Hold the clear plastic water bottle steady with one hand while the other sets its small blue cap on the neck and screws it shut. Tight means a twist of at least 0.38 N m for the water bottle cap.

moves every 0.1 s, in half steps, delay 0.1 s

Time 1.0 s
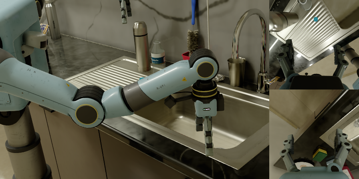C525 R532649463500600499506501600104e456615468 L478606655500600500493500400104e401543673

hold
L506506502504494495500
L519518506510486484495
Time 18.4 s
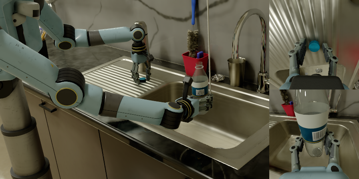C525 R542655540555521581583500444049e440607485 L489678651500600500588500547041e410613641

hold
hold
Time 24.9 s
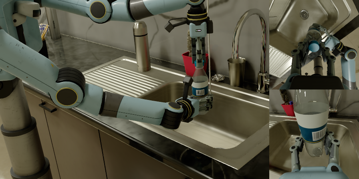C525 R542655540555522581583500444049e440607485 L540620538500600500470500405029e465570563

L499500502501612498500
L500502500501612498500
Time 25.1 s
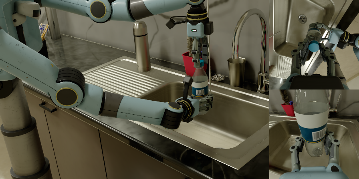C525 R542655540555522581583500444049e440607485 L540620538499600500436499423029e465570563

L498500499501612498500
L498502499500610500500
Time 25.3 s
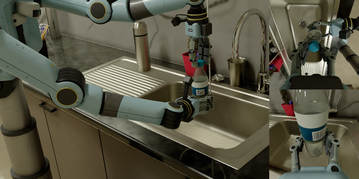C525 R542655540555522581583500444049e440607485 L540620538500600500412500453029e465570563

L500502500500610500500
L500502500501610498500
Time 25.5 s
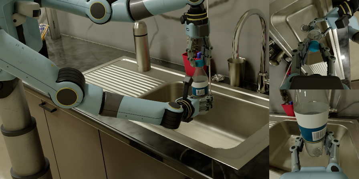C525 R542655540555522581583500444049e440607485 L540620538499600500401499489029e465570563

R500496500501500498500 L500500500501612498500
L498500499501612498500
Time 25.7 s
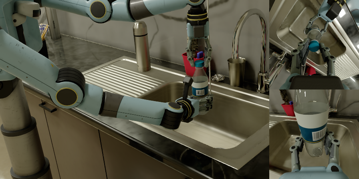C525 R542655540555522581583500444049e440607485 L540620538500600500404500527029e465571563

L500500500500610500500
L500502500500610500500
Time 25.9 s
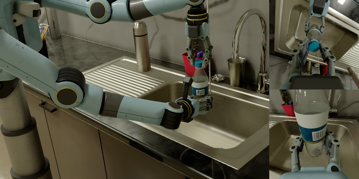C525 R543655540555521581583500444049e440607485 L540620538500600500421500562029e465570563

L499502502500610500500
L497502501501606498500
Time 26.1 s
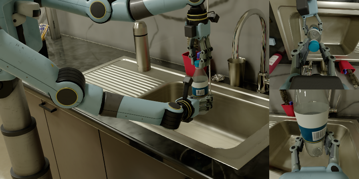C525 R543655540555521581583500444049e440607485 L540621538500600500450500587029e465570563

L497502501500590500500
R498498499 L498502499500566500500
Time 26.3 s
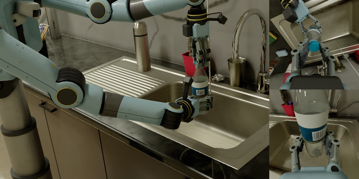C525 R543655540555521581583500444049e440607485 L540621538500600500484500599029e465571563

L500500500500536500500
hold
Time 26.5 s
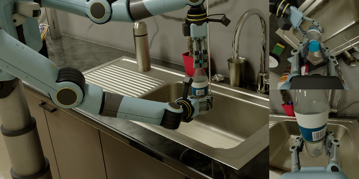C525 R542655540555521581583500444049e440607485 L540621538500600500504500600029e465571563

hold
L498502499500500500510
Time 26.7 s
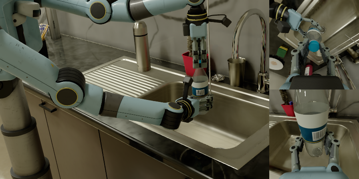C525 R543655540555521581583500444049e440607485 L540621538500600500507500600029e465571563

hold
hold
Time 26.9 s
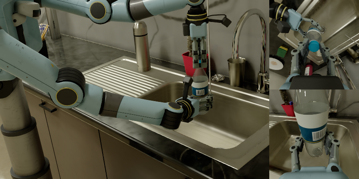C525 R543654540555521581583500444049e440607485 L540621538500600500507500600036e465571563

hold
L500498500500498500500
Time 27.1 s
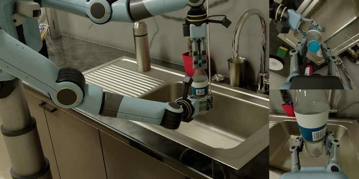C525 R542654540555521581583500444049e440607485 L540621538500600500507500600040e465571563

L499498502500478500500
L499496502500448500500
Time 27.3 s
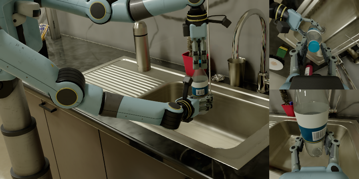C525 R542654540555521581583500444049e440607485 L540621538500600500505500600040e465570563

L498496499500418500500
L498498499500398500500
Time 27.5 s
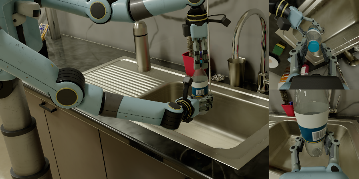C525 R542655540555521581583500444049e440607485 L540621538500600500483500599040e465570563

L498500499500388500500
L500500500500386500500
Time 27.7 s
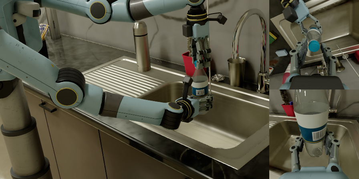C525 R542655540555521581583500444049e440607485 L540621538500600500449500586040e465571563

L500498500500386500500
L498496499500386500500
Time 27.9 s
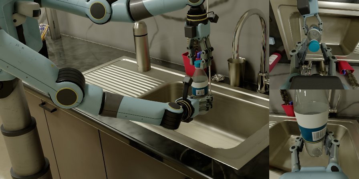C525 R542655540555521581583500444049e440607485 L540621538500600500420500559040e465570563

L498498499500386500500
L498498499499386502500
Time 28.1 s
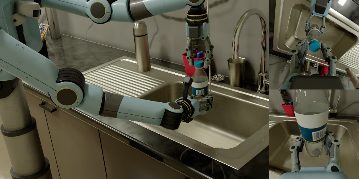C525 R542655540555521581583500444049e440607485 L540620538500600500403500524040e465571563

L499498502499386502500
L499498502500386500500
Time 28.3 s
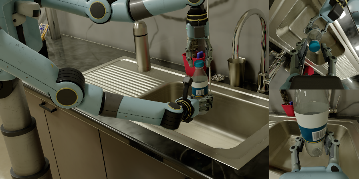C525 R542654540555521581583500444049e440607485 L540621538499600500401499484040e465570563

L497498501500400500500
L498498499500420500500
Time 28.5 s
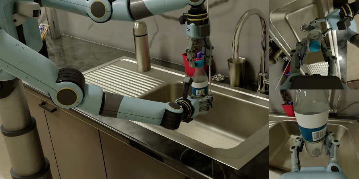C525 R542655540555521581583500444049e440607485 L540621538500600500415500448040e465570563

L500498500500450500500
L500500500500478500500
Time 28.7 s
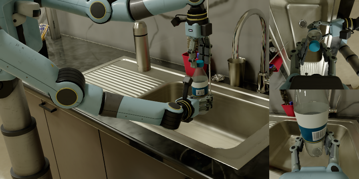C525 R542654540555521581583500444049e440607485 L540620538500600500431500428040e465570563

hold
L498498499500500500478
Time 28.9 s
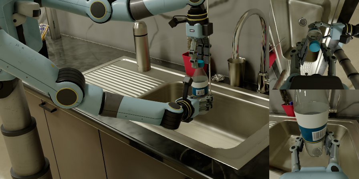C525 R542655540555521581583500444049e440607485 L540621538500600500434500425040e465570563

hold
hold
